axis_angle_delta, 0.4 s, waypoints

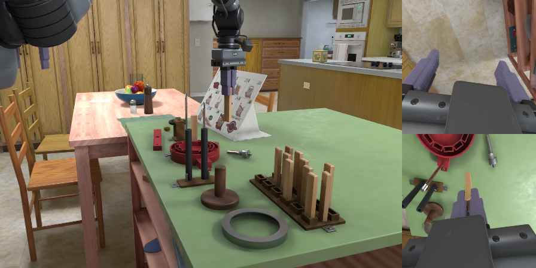R 414 -570 227, -1 -1 -100, 79 -62 -1, 8. L 387 63 298, 0 0 -100, 0 -100 0, 94. Base. Camera -613 -698 380, 94 19 -27, 20 -98 0

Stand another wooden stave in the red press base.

right position: 7.4 7.9 2.0; rotation: 0.02 -0.01 1.00 18.6; gripper: 0.0
left position: 0.0 0.0 0.0; rotation: -1.00 0.02 0.01 0.1
base: 0.0 0.0 0.0
